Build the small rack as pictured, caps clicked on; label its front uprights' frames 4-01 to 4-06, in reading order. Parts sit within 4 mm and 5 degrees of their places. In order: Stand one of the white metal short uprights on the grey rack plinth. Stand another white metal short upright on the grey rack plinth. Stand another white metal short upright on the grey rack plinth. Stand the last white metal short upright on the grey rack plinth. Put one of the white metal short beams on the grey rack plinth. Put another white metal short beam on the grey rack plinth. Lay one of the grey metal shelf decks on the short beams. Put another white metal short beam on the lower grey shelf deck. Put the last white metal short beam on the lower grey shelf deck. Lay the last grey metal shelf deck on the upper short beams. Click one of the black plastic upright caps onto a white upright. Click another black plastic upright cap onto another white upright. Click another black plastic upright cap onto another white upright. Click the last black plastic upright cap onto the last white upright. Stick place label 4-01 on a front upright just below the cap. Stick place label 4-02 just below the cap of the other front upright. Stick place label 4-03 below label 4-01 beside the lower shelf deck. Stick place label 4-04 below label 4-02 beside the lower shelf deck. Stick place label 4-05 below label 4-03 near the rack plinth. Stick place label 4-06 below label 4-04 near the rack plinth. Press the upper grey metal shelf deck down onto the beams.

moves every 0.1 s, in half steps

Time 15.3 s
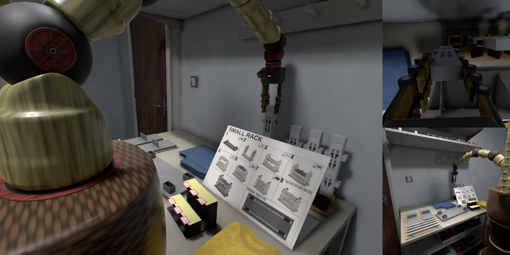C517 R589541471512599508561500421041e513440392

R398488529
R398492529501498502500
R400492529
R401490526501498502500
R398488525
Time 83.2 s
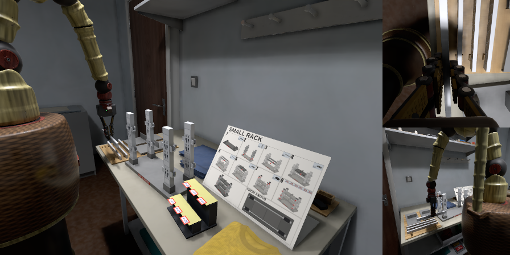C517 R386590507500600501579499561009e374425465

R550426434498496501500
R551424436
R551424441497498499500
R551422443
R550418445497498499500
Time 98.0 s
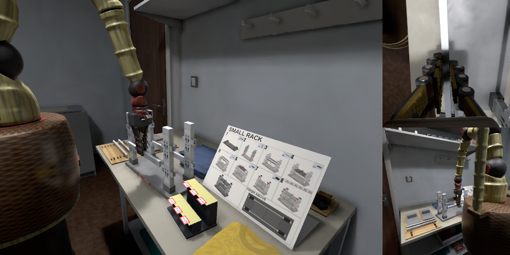C517 R446588453500600500573500568009e411422432

R497494497500500500500
hold
hold
hold
hold
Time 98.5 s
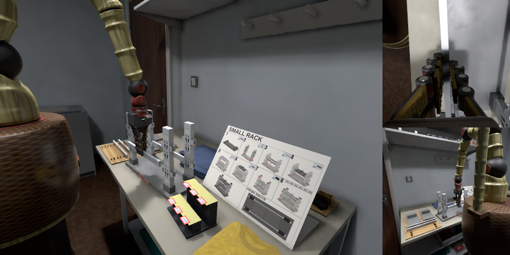C517 R446588453500600500573500568009e411422432

R511500507500506500500
R519504512500512500500
R518504513500510500500
R508500510502506499500
R501496508
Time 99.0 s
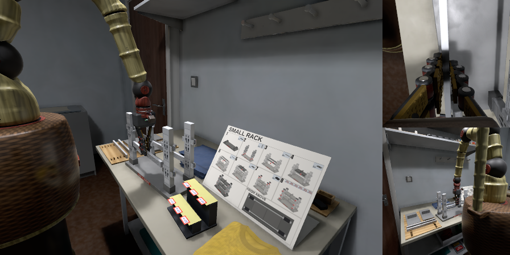C517 R449590456500600500578500563009e413424434

R496494506
R500496506499494498500
R509498507500488500500
R511502507500490500500
R507506502
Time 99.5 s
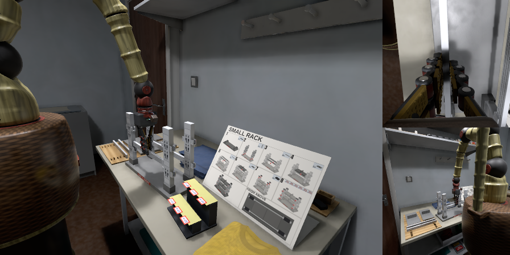C517 R451590458500600500574500567009e414425435

R501512497500498500500
R499518496
R499522496
R499522496
R499512498
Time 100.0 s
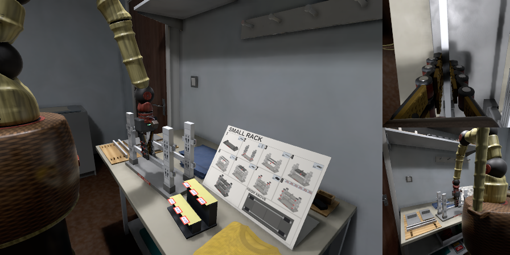C517 R451596458500600500573500568010e417430437

hold
hold
R499500498500500500515
hold
hold
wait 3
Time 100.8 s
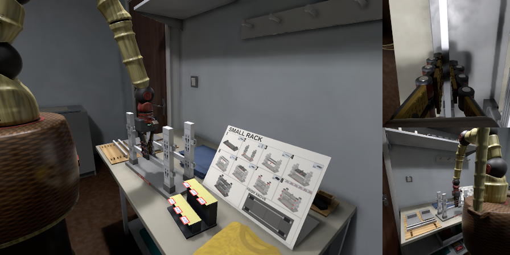C517 R451596458500600500573500568009e417430437

hold
hold
hold
hold
hold
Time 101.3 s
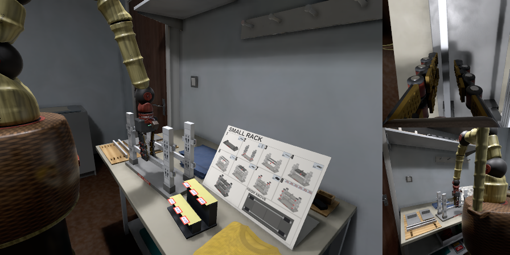C517 R451596458500600500574500568025e417430437

hold
R499480498
R500450500
R507432519500500500505
R519436551
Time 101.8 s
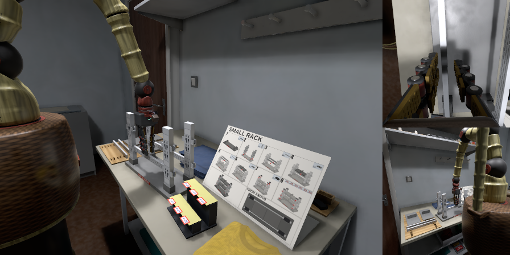C517 R451588460500600500574500568025e413424435

R532452580500502500500
R540470596
R542482602
R539484601
R533482601
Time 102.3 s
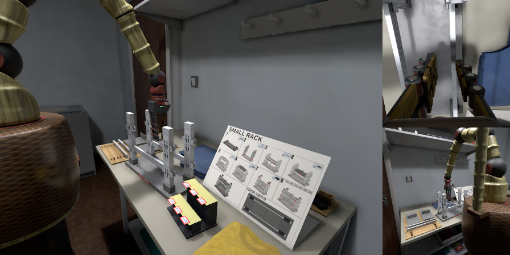C517 R462580485500600499574501567030e413426446

R525482602
R513484604502502499500
R499488607
R481492605
R460496598502502499500
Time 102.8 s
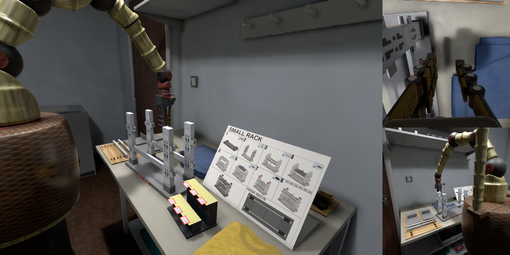C517 R463577515500600499575501566030e412433461

R441502588
R430504581
R427508578
R427512580503502501500
R428518582
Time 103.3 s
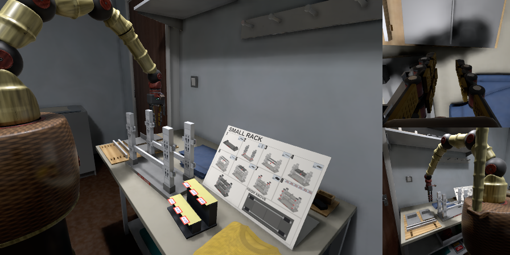C517 R445580539500600499576500565030e403439474

R430520581
R432522583
R434524582503502501500
R434526582
R436526581
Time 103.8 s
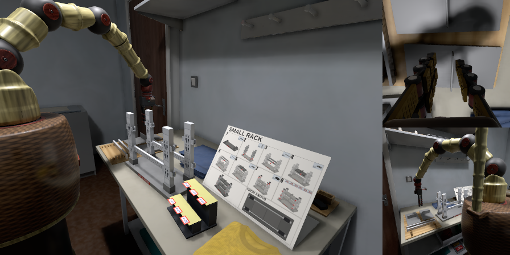C517 R427587562500600499577501564030e394450488

R444532572
R456544555
R472540529
R491518510
hold
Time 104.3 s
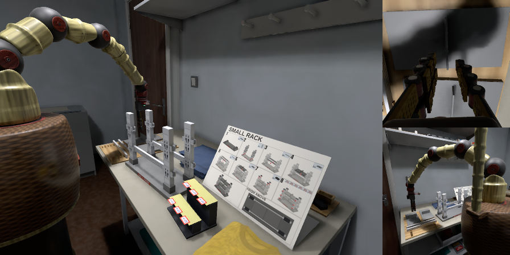C517 R417597576500600499577501564030e389463496

R502494493502502499500
R500496494
hold
R499514498
R500542496
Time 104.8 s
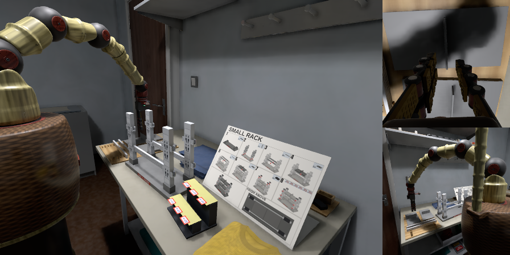C517 R417598575500600500577500564030e389463496

R502560493
R502558495
R500552496
R500550496
R499538496
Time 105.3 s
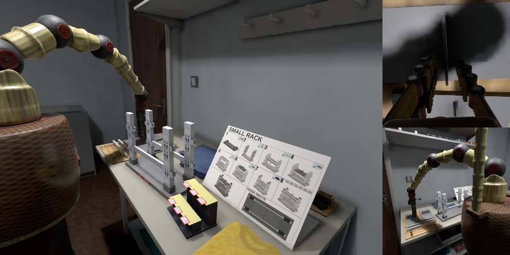C517 R417614575500600499577501564030e391476499

hold
R499498496
hold
R500496496500500500471
hold
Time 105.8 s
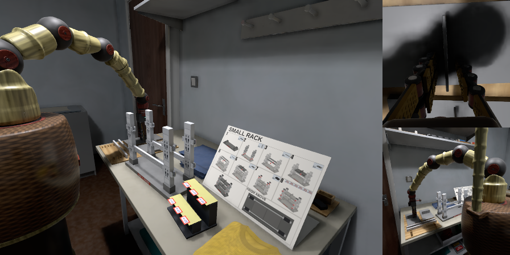C517 R417616575500600500577500564030e391478499

hold
hold
hold
hold
hold
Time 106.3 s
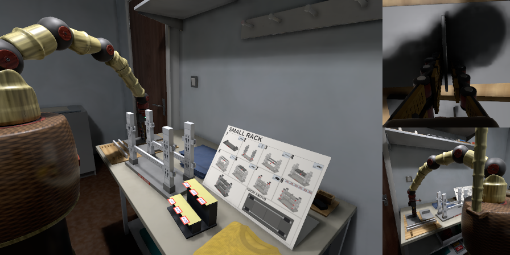C517 R418617575500600500577500564009e391478499

hold
hold
hold
R499478496
R498450494
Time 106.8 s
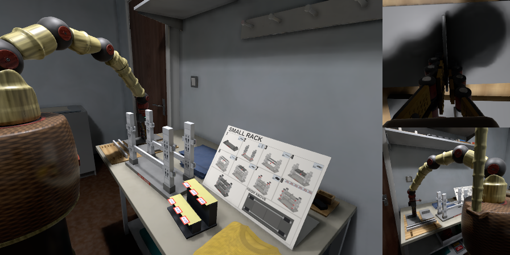C517 R417616575500600499577500564004e391477499

R498418484503504501500
R496402461501510502500
R497396446500514500500
R496400437498518501500
R495404434498518501500
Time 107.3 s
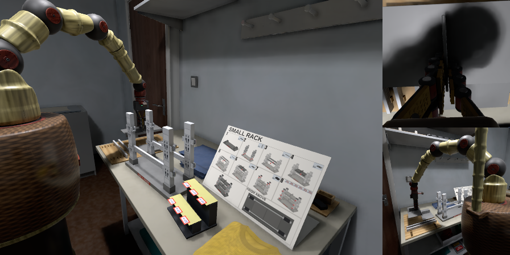C517 R417592565500600501583499556004e389452490

R495408434498518501500
R495406436498518501500
R497406433498520501500
R496404431498520501500
R495406429499520503500
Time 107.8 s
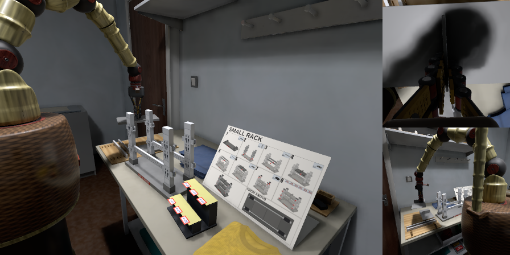C517 R415568547500600501591499540004e385428474

R494410427499520503500
R495412423498520501500
R496416420498522501500
R497420416498522501500
R495426412498524501500
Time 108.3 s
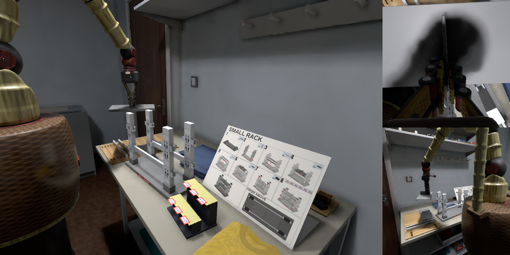C517 R414546527500600501598500522004e380409453

R496432408498524501500
R495440401498526501500
R497448399498526501500
R497458394498528501500
R498468390498528501500
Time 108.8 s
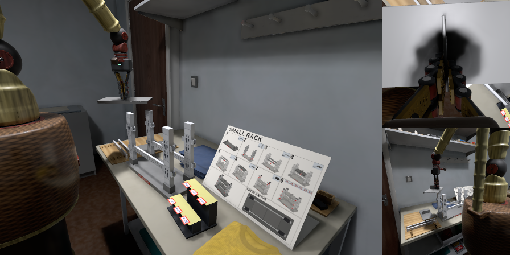C517 R413532500500600501600500498004e372396429

R499480387498528501500
R501494387498530501500
R504510390497532499500
R507526393497532499500
R509542398498530501500
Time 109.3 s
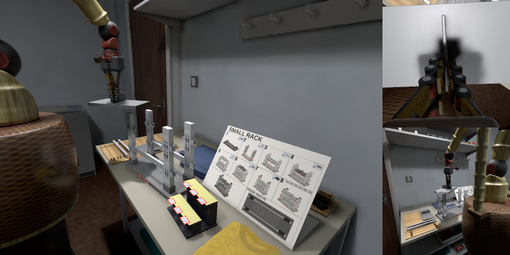C517 R413533471500600501595500470004e364393412

R512556406500530500500
R516568415499528498500
R516576422497526499500
R516582428497526499500
R518586434499526498500
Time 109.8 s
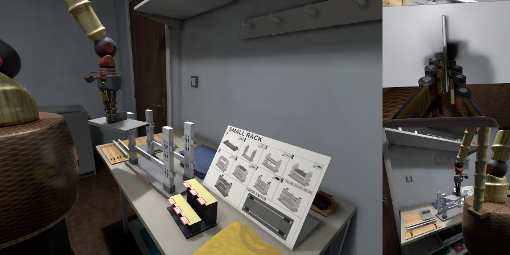C517 R417553450499600500584501446004e372397414

R517588436499524498500
R517588436499524498500
R528584449499524498500
R544578469499522498500
R561558503499516498500
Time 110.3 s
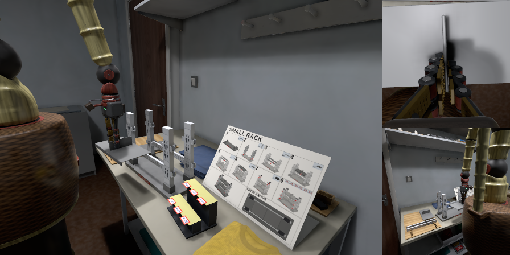C517 R424577436499600500570501429004e393410420

R575528542
R581502568
R579494575
R572496567
R564498557
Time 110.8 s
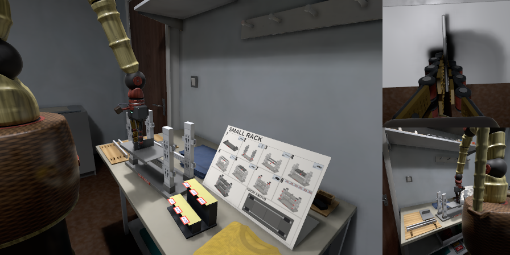C517 R445581453499600499568500427004e405418429

R554500548
R548502542
R535502530
R518498513
hold
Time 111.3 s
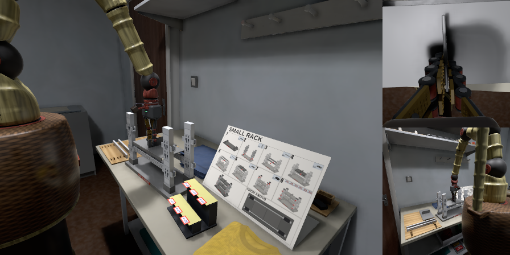C517 R456582463500600500568500427004e411422434

hold
hold
hold
hold
hold
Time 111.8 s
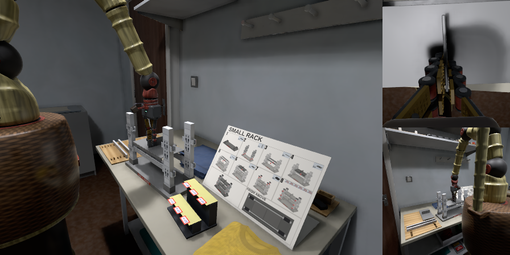C517 R456582463500600500568500427004e411422434

hold
hold
R499506498500502500500
R502516499
R500518500
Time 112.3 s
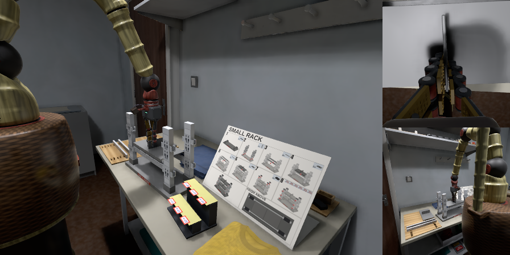C517 R456584463500600499568500426004e412424435

R499514498
R499514496
R499514496
R499508498
hold
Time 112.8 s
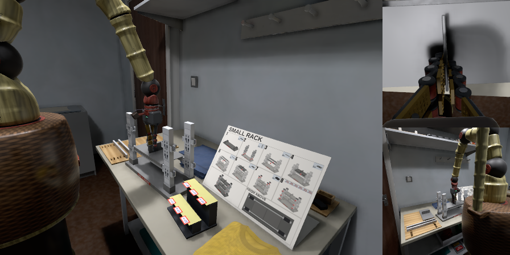C517 R457589463500600500568500426004e415427436

hold
hold
R497500497501500502520
Re499510503
hold
R497500497498500501500
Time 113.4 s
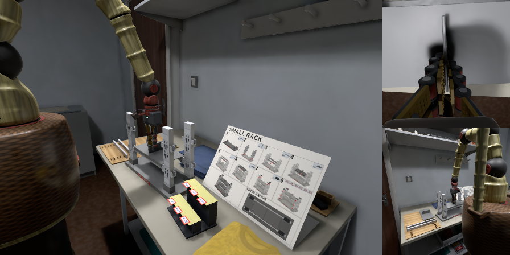C517 R457589463500600500568500426004e414427436

hold
hold
hold
hold
R499478498
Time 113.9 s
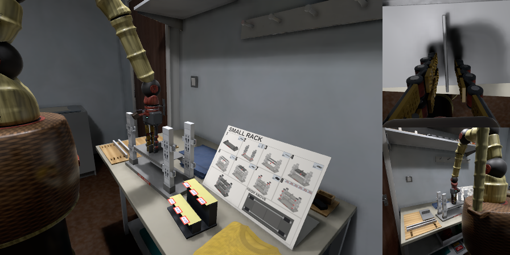C517 R456589463499600499568500426026e415428436

R499450498
R497424499
R494414500500498500500
R486408514500492500497
R472406529500484500497
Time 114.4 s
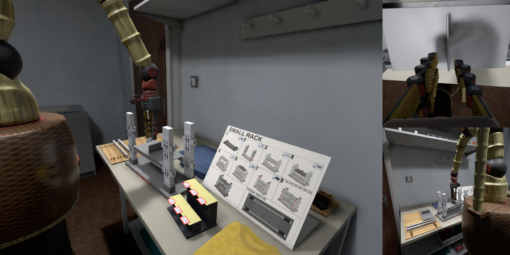C517 R455570464500600500570500428026e404415431

R459408545500478500497
R450416555499472503500
R444424561499468503500
R441430565501466502500
R439442572501464502500
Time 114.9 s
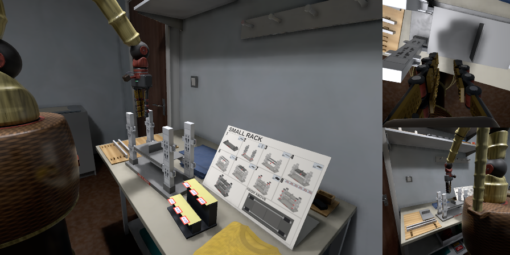C517 R442549479501600499586499448023e388404430

R440458580501462502500
R443482587501462502500
R445508593501462502500
R451530593501464502500
R457546591503466501500
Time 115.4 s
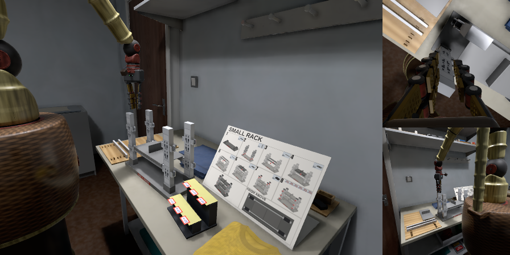C517 R427547503501600499598499480023e383406441

R458558584503468501500
R458564577503468501500
R457568574503468501500
R450572567503466501500
R443576559503464501500
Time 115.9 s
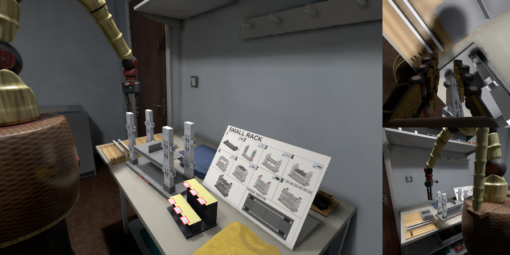C517 R415564525500600499599500511023e384418460

R437578549503464501500
R431578538503462501500
R424576526504460500500
R421576517504460500500
R421578510503462501500
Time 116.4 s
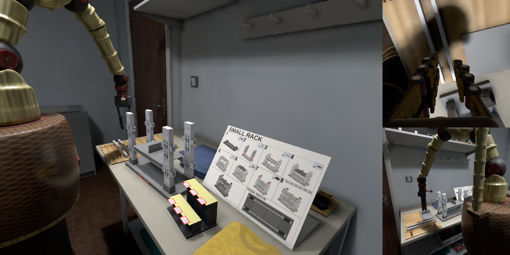C517 R397585535500600499590500544023e378432475

R433580508503468501500
R453580505502476499500
R472562500500486500500
R489528498501494502500
hold
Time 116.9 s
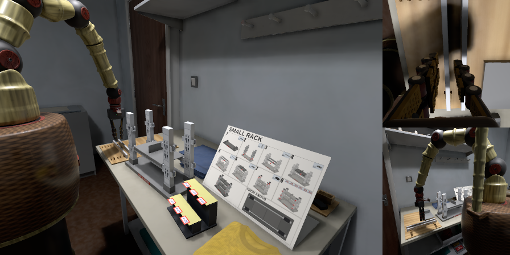C517 R386603537500600499580501560023e374443483

hold
hold
hold
hold
R497498499
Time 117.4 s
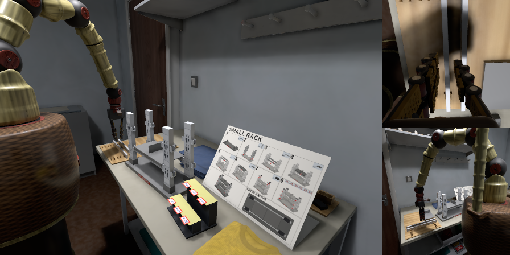C517 R386602537500600500580501560023e374443483

hold
R499496496
hold
hold
R500524496
R500552496502500499500
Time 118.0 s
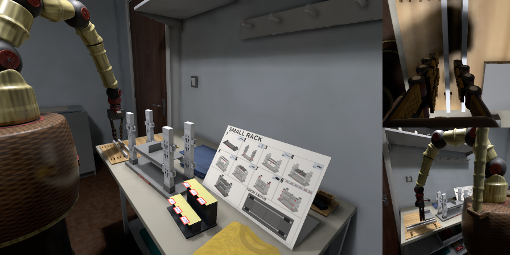C517 R386604537500600500580500560023e374445484

R500560496
R499548498
R499540496
R500536494
R500522496
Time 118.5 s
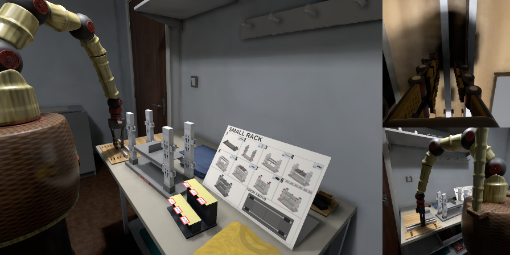C517 R386619536500600500580500560023e375456489

hold
hold
R499496498500500500477
R499496498
hold
hold
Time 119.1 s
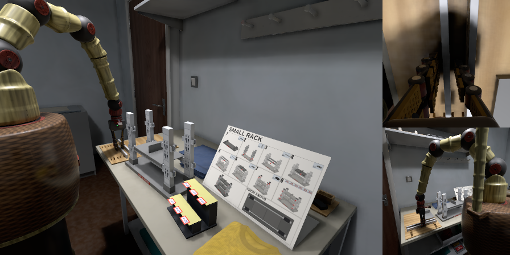C517 R386620536500600500580500560023e375457489

hold
hold
hold
hold
hold
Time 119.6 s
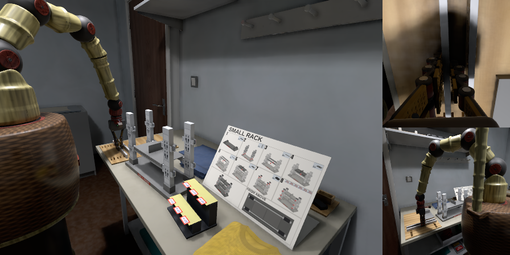C517 R386620536500600500580500560010e375457489

hold
R499490498
R499466498
R503436497
R521414488
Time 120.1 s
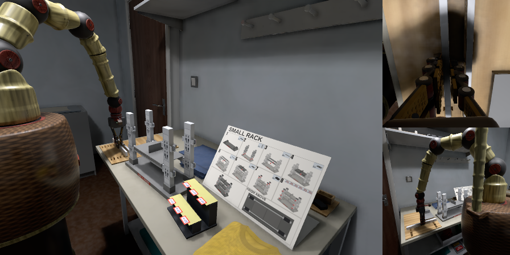C517 R386614537500600500580500560009e375452487

R538406477498498501500
R558412472
R569420468498498501500
R570422464500496500500
R566420460e526454450
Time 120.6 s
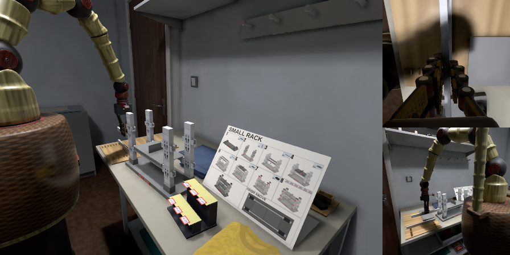C517 R401591529499600501578500562009e382434474

R561418456497498499500e520454450
R557418453497498499500e518456451
R555414452499496498500
R551416447
R548416444
